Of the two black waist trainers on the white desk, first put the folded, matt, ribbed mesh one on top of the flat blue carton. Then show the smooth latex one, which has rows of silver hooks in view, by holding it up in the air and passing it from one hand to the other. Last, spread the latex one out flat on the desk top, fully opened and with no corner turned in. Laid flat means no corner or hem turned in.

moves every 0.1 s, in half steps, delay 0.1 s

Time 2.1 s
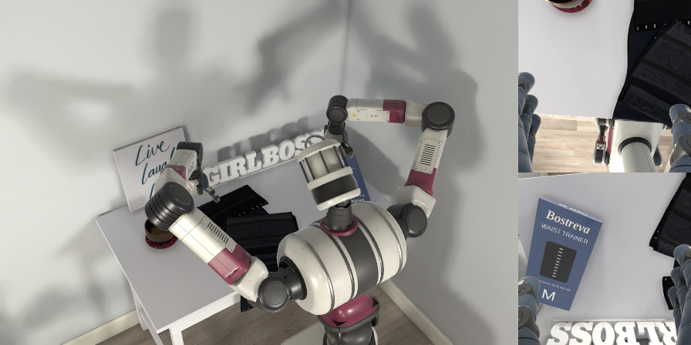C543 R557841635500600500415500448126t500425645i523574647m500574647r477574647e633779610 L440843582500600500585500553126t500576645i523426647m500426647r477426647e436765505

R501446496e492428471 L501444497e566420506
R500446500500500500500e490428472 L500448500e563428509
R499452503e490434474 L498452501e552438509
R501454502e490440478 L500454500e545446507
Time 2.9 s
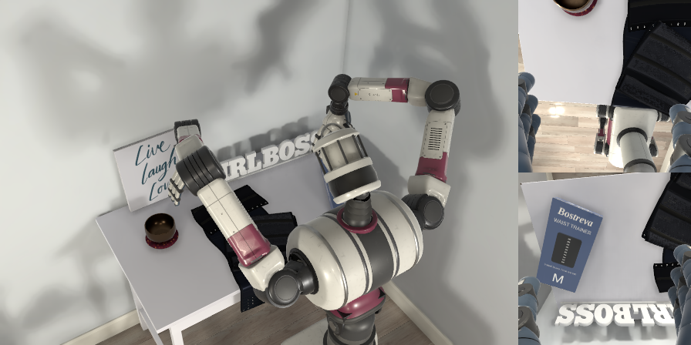C543 R557820634499600501415500447126t500425645i523574647m500574647r477574647e629752600 L440821581500600501585500553126t500576645i523426647m500426647r477426647e458738508

R501466502500500500500e490456491 L500464500e525462510
R499466503e490456491 L498466501e523462511
R498464501e490454491 L499466503e526462512
R500466500497500499500e491456493 L499468503498500501500e524464515
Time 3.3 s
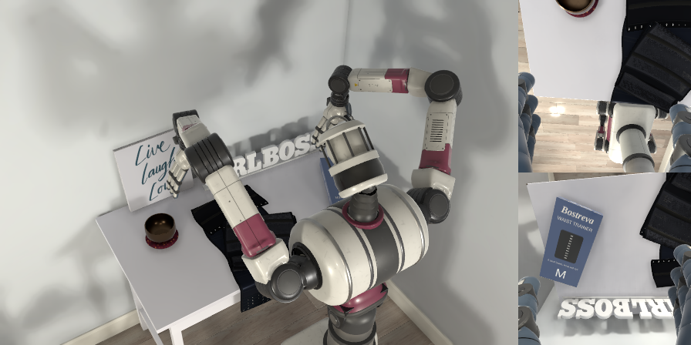C543 R557812635499600501415500447126t500425645i523574647m500574647r477574647e627742597 L440813582500600501585500553126t500576645i523426647m500426647r477426647e464729510

R501468502e490456495 L500470500e525464516
R499478503e490458497 L500478500e523466517
R498490501e495474498 L500490500e523478515
Re497490499 Le517494511
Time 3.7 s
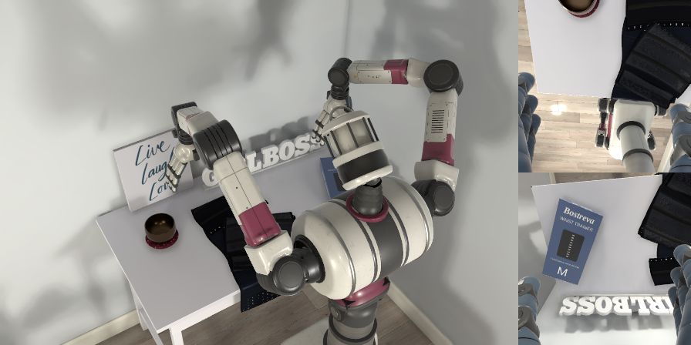C543 R557806635500600500415500448126t500425645i523574647m500574647r477574647e625732596 L440808582500600500585500553126t500576645i523426647m500426647r477426647e469722513

L501500502499500498500
hold
hold
R475528477502486499500 L499498498
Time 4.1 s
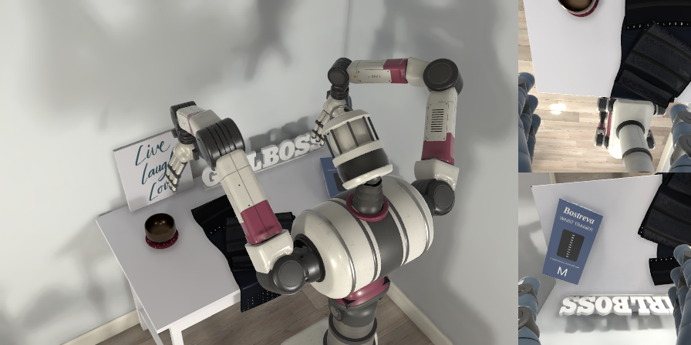C543 R557806635500600500415500447126t500425645i523574647m500574647r477574647e624731596 L440808582501600500585500553126t500576645i523426647m500426647r477426647e471721515

R449560455502472499500
R437574444500466500500
R440572445500466500500
R442572445501468502500
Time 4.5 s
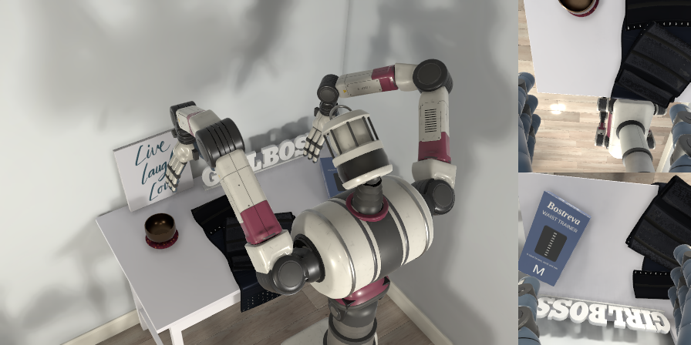C543 R547819626501600501427501432126t500425645i523574647m500574647r477574647e618733598 L440808582500600500585500553126t500576645i523426647m500426647r477426647e471721515

R440572445501468502500
R440572445500466500500
R440572445500466500500
R440572445501466502500
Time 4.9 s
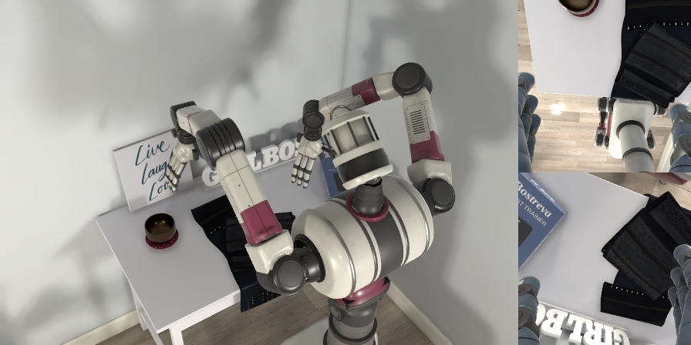C543 R534834614501600501446502416126t500425645i523574647m500574647r477574647e604737601 L440808582500600500585500553126t500576645i523426647m500426647r477426647e471721515

R440574447501466502500
R440574447503466501500
R440574447503464501500t500501500
R443574448501466502500
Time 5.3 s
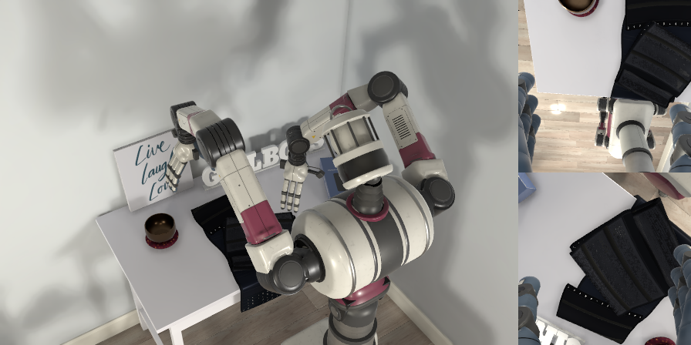C543 R522850602501600503469503405126t500425645i523574647m500574647r477574647e588744602 L440808582500600500585500553126t500576645i523426647m500426647r477426647e471721515

R446576450501470502500
R446578451501474502500t500504502i500498501m500498501r500498501
R444578452501474502500t500502500i500497500m500497500r500497500
R444580452501474502500t500507502i500496501m500496501r500496501
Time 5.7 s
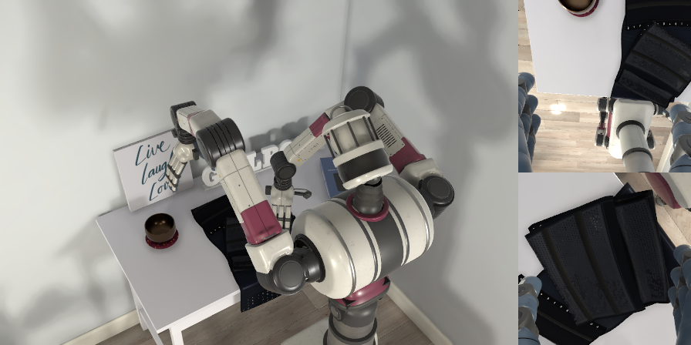C543 R510867591500600503491503400126t500427646i523573647m500573647r477573647e571755600 L440808582500600500585500553126t500576645i523426647m500426647r477426647e471721515

R447582453503476501500t500501499i500498499m500498499r500498499
R449582453502476499500t500502500i500499500m500499500r500499500
R453576458502476499500t500511503i500494502m500494502r500494502
R470548475501484502500t500502500i500499500m500499500r500499500
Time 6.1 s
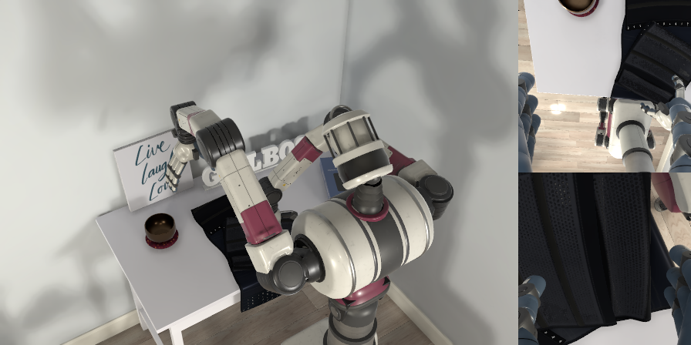C543 R500883582500600503507503400122t500430646i523570647m500570647r477570647e557771594 L440808582500600500585500553126t500576645i523426647m500426647r477426647e471721515

R491516493t500510502i500495501m500495501r500495501
Rt500497499i500502499m500502499r500502499
R501500502t500494498i500502499m500502499r500502499
hold
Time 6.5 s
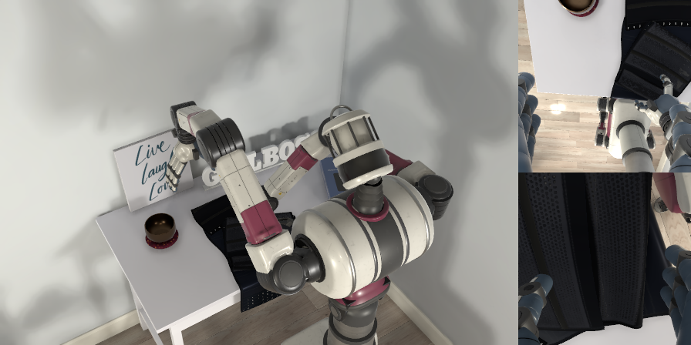C543 R496889579499600503514504401113t500436648i523567648m500567648r477567648e553776591 L440808582500600500585500553126t500576645i523426647m500426647r477426647e471721514

R500502500t500495498
R500516500
R501532502
R499540503
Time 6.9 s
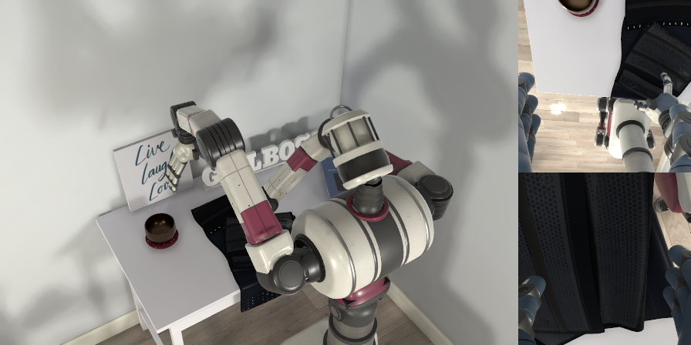C543 R496891579499600503514503401121t500430645i523568647m500568647r477568647e552777591 L440808582500600500585500553126t500576645i523426647m500426647r477426647e471721515

R498542501
R500542500502500499500
R500538500
R500522500500500500500
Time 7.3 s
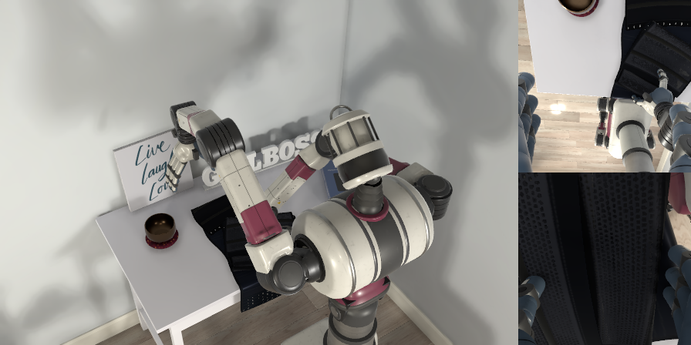C543 R496900579500600504514504401121t500430645i523569647m500569647r477569647e551785590 L440808582500600500585500553126t500576645i523426647m500426647r477426647e471721515

hold
R501510502
hold
Rt500503500i500498500m500498500r500498500
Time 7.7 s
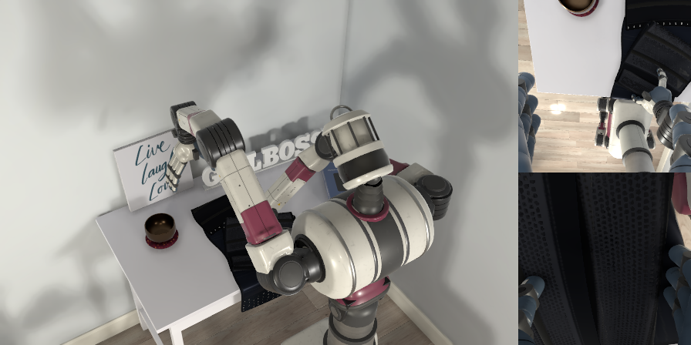C543 R496901579500600504514504401122t500429645i523569647m500569647r477569647e551786589 L440808582500600500585500553126t500576645i523426647m500426647r477426647e471721515

R499508503t500511500i500489500m500490500r500489500
R499506504t500512500i500488500m500488500r500488500
R500504506t500512500i500487500m500488500r500488500
R500504506t500502501i500498500m500499500r500499500
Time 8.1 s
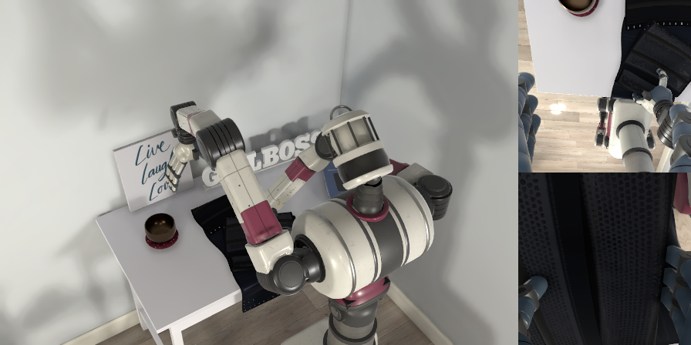C543 R495901580499600504514504401110t500434644i523561646m500561646r477561646e551786589 L440808582500600500585500553126t500576645i523426647m500426647r477426647e471721515

R499504504t500513503i500494501m500494501r500494501
R499504504t500523503i500489502m500489502r500488502
R500504506t500529502i500485502m500485502r500485502
R499506504t500528500i500486501m500486501r500486501
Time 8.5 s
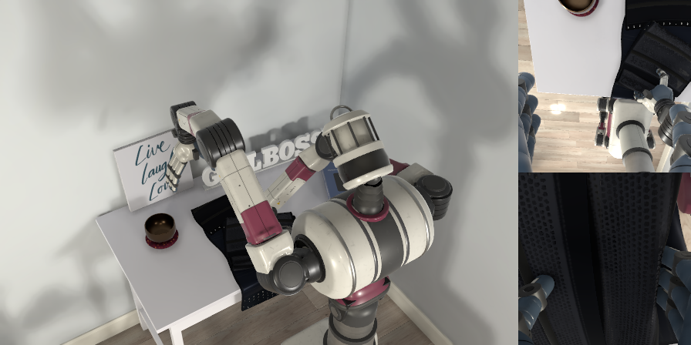C543 R495901581499600505514505401095t500442646i523554647m500555647r477554647e551787590 L440808582500600500585500553126t500576645i523426647m500426647r477426647e471721515

R501508502t500524499i500488500m500488500r500488500
R502508499t500522498i500490499m500490499r500490499
R502508499t500522497i500490499m500490499r500490499
R503508501t500523495i500488498m500489498r500488498
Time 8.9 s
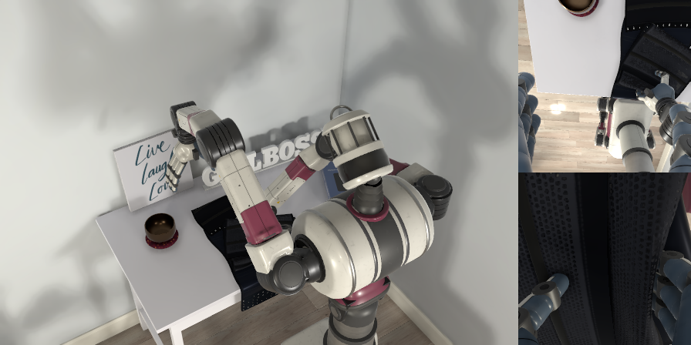C543 R495900582499600505514505401070t500454646i523543648m500543648r477543648e551786590 L440808582500600500585500553126t500576645i523426647m500426647r477426647e471721515

R502508499t500523495i500487498m500488498r500487498
R502506499t500525493i500483497m500485497r500483497
R502506499t500523494i500484498m500486498r500484498
R500506500t500521494i500486498m500487498r500486498
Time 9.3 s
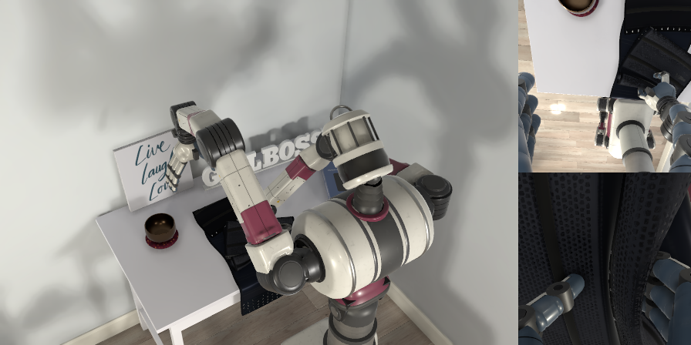C543 R495901584499600505514505401034t500475642i523527645m500526645r477527645e551787590 L440808582500600500585500553126t500576645i523426647m500426647r477426647e471721515

R501504502t500516495i500488498m500489498r500488498
R501502504t500513496i500489498m500490498r500490498
R499502504t500510498i500490499m500492499r500491499
R500502506t500510497i500491499m500492499r500492499
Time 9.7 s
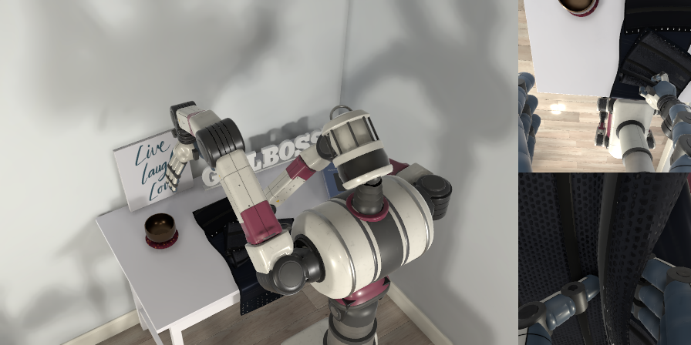C543 R495901584499600504514504401010t500488639i523516644m500516643r477515644e552788590 L440808582500600500585500553126t500576645i523426647m500426647r477426647e471721514

Rt500510497i500491499m500491499r500492499
R499502509t500511496i500491498m500490498r500491498
Rt500512496i500491498
Ri500490497m500489497r500491497
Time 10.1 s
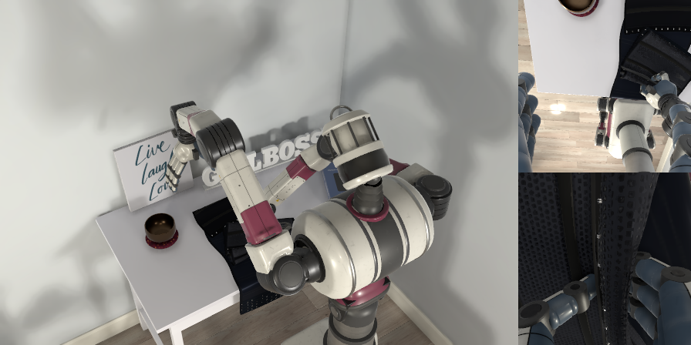C543 R495901585500600504514504401009t500489640i523513645m500515645r477513645e552788591 L440808582500600500585500553126t500576645i523426647m500426647r477426647e471721514

Rt500513495m500488497r500491497
Ri500489496
Rt500514494r500490497
Rm500487496
hold
Ri500489496
Rt500515493r500490496
hold
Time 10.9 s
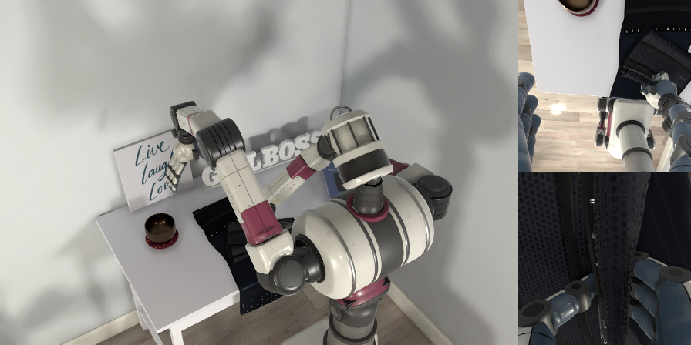C543 R495901585499600504514504401008t500489641i523512645m500515646r477511645e552788591 L440808582500600500585500553126t500576645i523426647m500426647r477426647e471721515

hold
hold
hold
R501476504
R504448505
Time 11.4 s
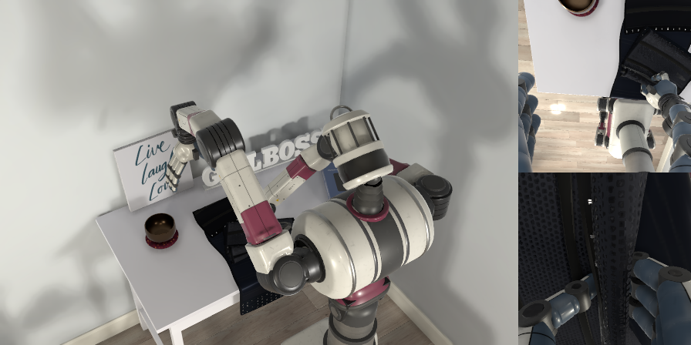C543 R495900585500600504514504401008t500489641i523512645m500515646r477511645e552788591 L440808582500600500585500553126t500576645i523426647m500426647r477426647e471721515

R510430511502500499500m500486495
R520422514504500501500
R531412521506500500500i500490497r500491497
R537406527506502500500
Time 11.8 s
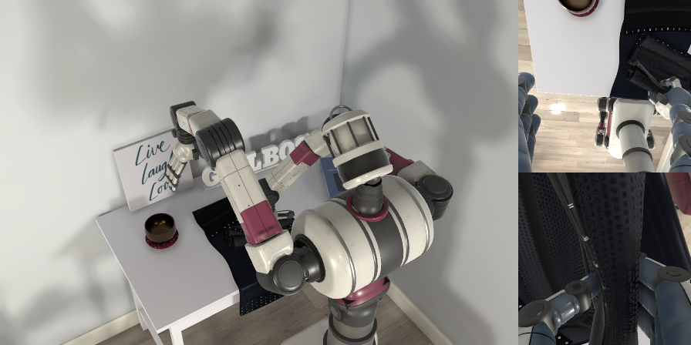C543 R498885588499600506514506401007t500489642i523510645m500514646r477510645e556776594 L440808582501600500585500553126t500576645i523426647m500426647r477426647e471721515

R541404530509502501500t500516493
R543404531509502501500m500486495r500490496
R545406535508500499500t500517492i500490496
R546410539508500499500
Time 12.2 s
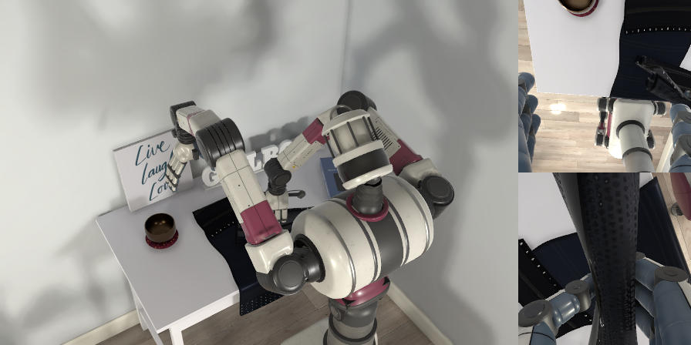C543 R506865594498599513513513402008t500489642i523509646m500514647r477509645e566757597 L440808582501600500585500553126t500576645i523426647m500426647r477426647e471721515

R551418545510502498500
R554426555511502500500
R557438564511502500500
R560452572511500500500t500518491m500485494r500490496
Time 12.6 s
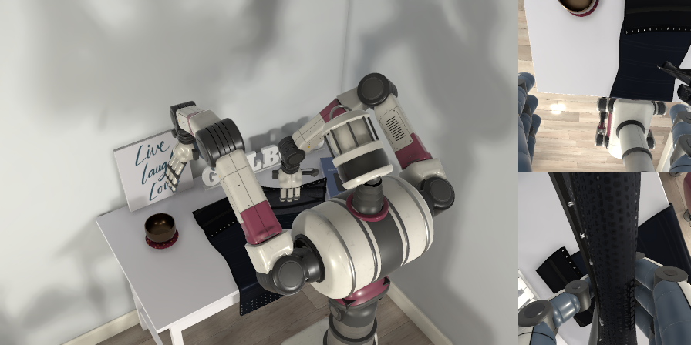C543 R517848605497598520512520403008t500488642i523509646m500514647r477509645e580743599 L440808582501600500585500553126t500576645i523426647m500426647r477426647e471721515

R562466577511500500500
R562478582511502500500
R563486586511502500500
R562490588511502500500
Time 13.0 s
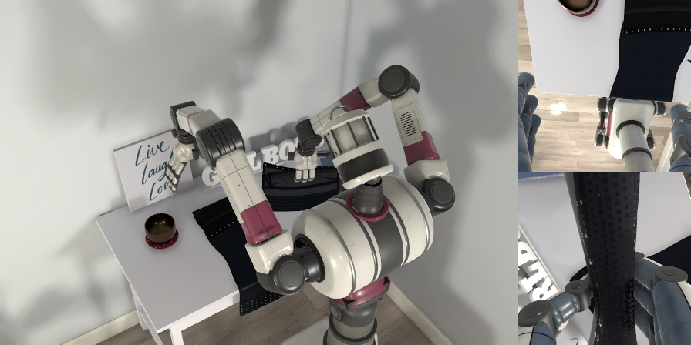C543 R530842622496596527511528405008t500488643i523509646m500514647r477509645e595738601 L440808582501600500585500553126t500576645i523426647m500426647r477426647e471721514

R561494586511502500500
R561494586511500500500
R561492586511500500500
R563492586511502500500
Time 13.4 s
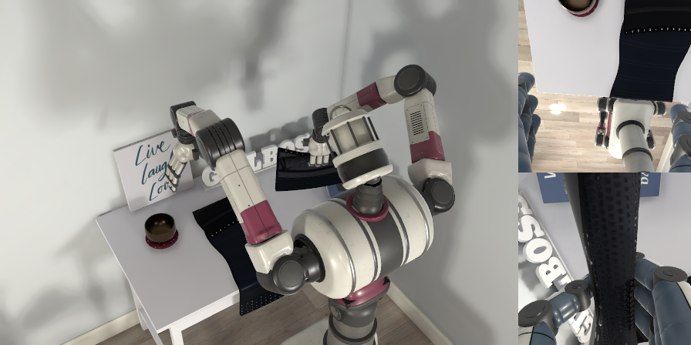C543 R544840642496594534511534407008t500488643i523509646m500514647r477509645e607740603 L440808582501600500585500553126t500576645i523426647m500426647r477426647e471721514

R563494586511502500500
R561494586511502500500
R561494586511500500500
R561492586511500500500
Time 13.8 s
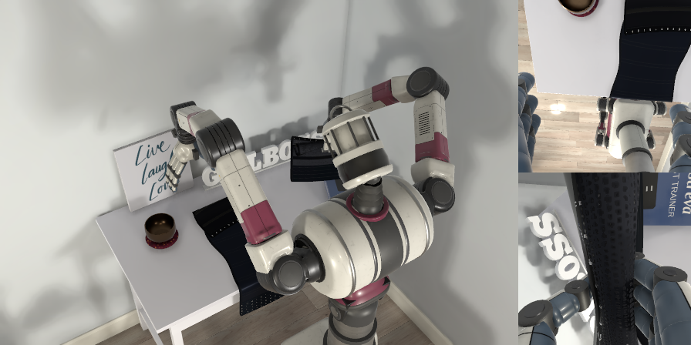C543 R557839660496591540510541409008t500488643i523509646m500513647r477509645e617743604 L440808582500600500585500553126t500576645i523426647m500426647r477426647e471721514

R561492586511502502500
R561494586511502502500
R561494586511500500500
R557494581511500500500
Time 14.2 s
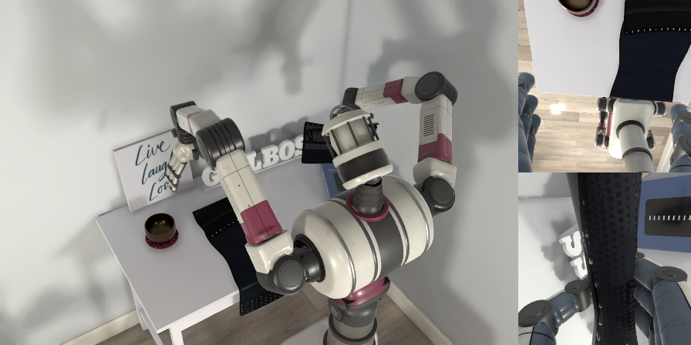C543 R568838677495589546509546412008t500488643i523509646m500513647r477509645e624748605 L440808582500600500585500553126t500576645i523426647m500426647r477426647e471721514

R537496550
R512496517504502501500
hold
hold
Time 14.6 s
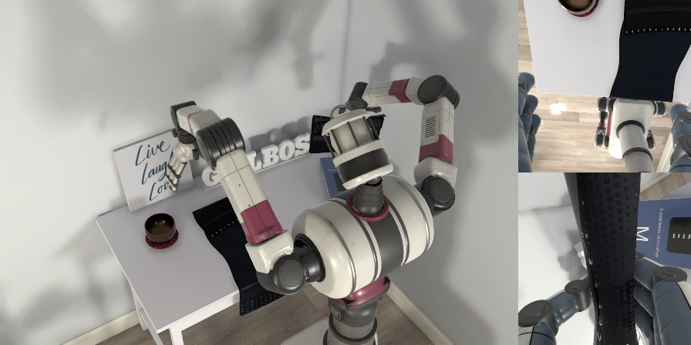C543 R577838689495586550508550414008t500488643i523509646m500513647r477509645e627752606 L440808582500600500585500553126t500576645i523426647m500426647r477426647e471721514

hold
hold
hold
hold
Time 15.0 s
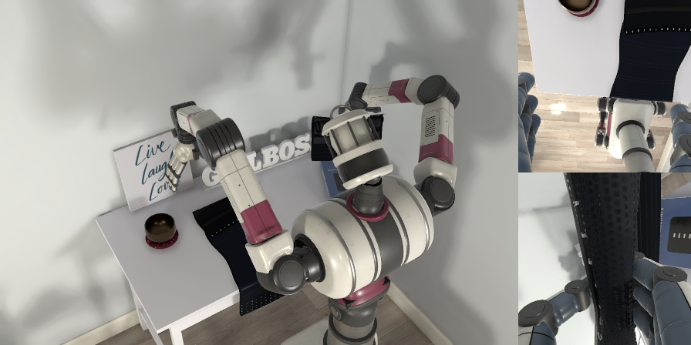C543 R576838688495586550508551414008t500488643i523509646m500513647r477509645e627752606 L440808582500600500585500553126t500576645i523426647m500426647r477426647e471721515

hold
hold
hold
hold
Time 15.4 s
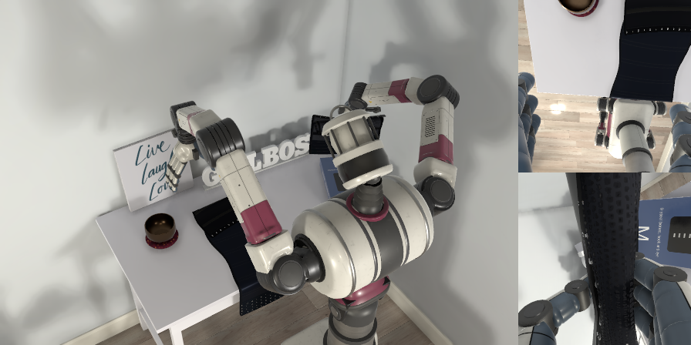C543 R576838688495586550508551414008t500488643i523509646m500513647r477509645e627752606 L440808582500600500585500553126t500576645i523426647m500426647r477426647e471721515

hold
hold
hold
hold
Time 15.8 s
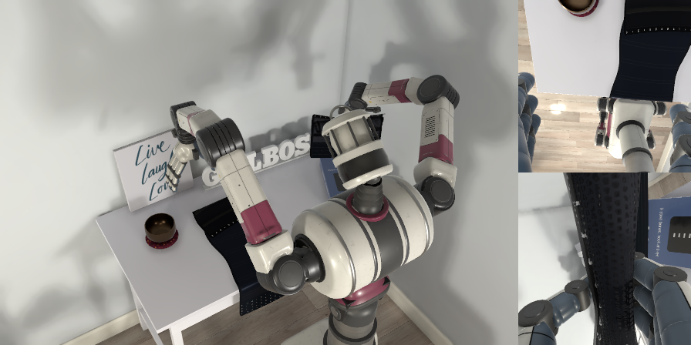C543 R576838688495586550508551414008t500488643i523509646m500513647r477509645e627752606 L440808582500600500585500553126t500576645i523426647m500426647r477426647e471721515

hold
hold
hold
hold
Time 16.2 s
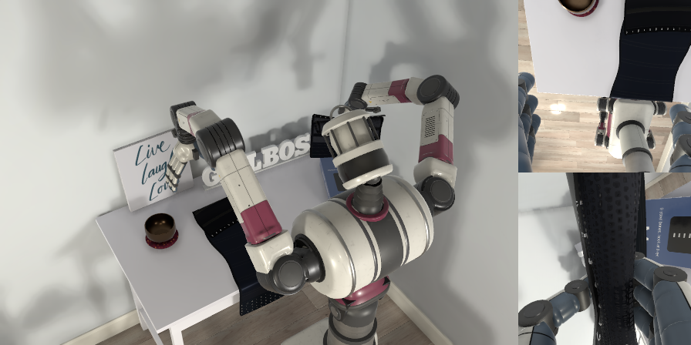C543 R576838688495586550508551414008t500488643i523509646m500513647r477509645e627752606 L440808582500600500585500553126t500576645i523426647m500426647r477426647e471721515

hold
hold
hold
hold
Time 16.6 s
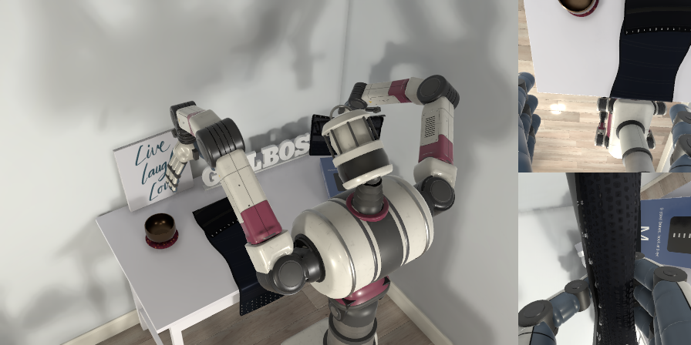C543 R576838688495586550508551414008t500488643i523509646m500513647r477509645e627752606 L440808582500600500585500553126t500576645i523426647m500426647r477426647e471721515

hold
hold
hold
hold
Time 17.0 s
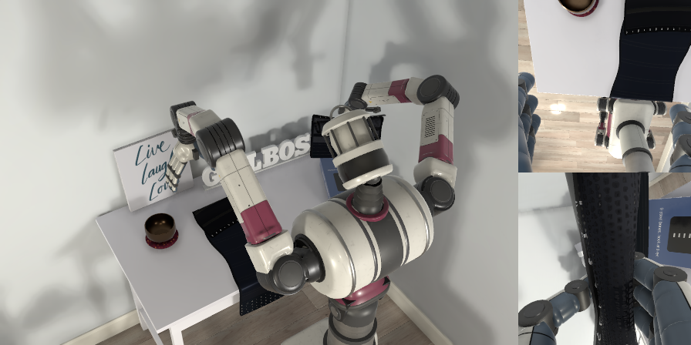C543 R576838688495586550508551414008t500488643i523509646m500513647r477509645e627752606 L440808582500600500585500553126t500576645i523426647m500426647r477426647e471721515

hold
hold
hold
hold
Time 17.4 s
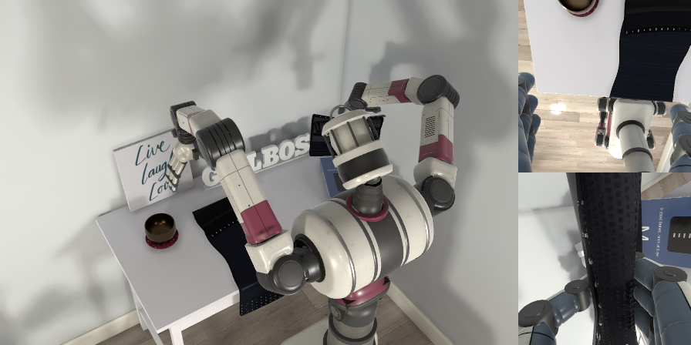C543 R576838688495586550508551414008t500488643i523509646m500513647r477509645e627752606 L440808582500600500585500553126t500576645i523426647m500426647r477426647e471721515

hold
hold
hold
hold
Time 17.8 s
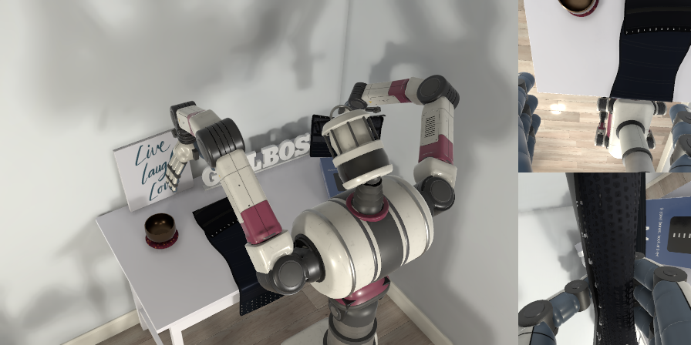C543 R576838688495586550508551414008t500488643i523509646m500513647r477509645e627752606 L440808582500600500585500553126t500576645i523426647m500426647r477426647e471721515

hold
hold
hold
hold
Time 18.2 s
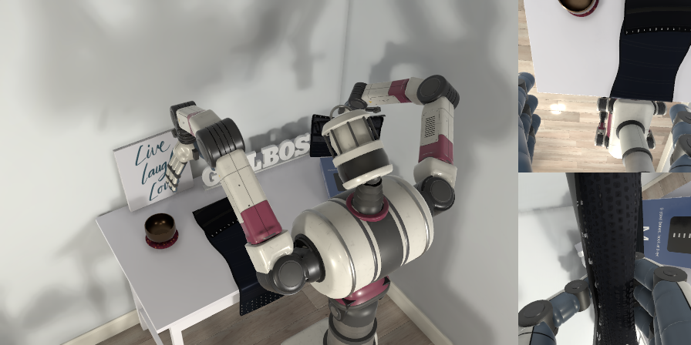C543 R576838688495586550508551414008t500488643i523509646m500513647r477509645e627752606 L440808582500600500585500553126t500576645i523426647m500426647r477426647e471721515

hold
hold
hold
hold
hold
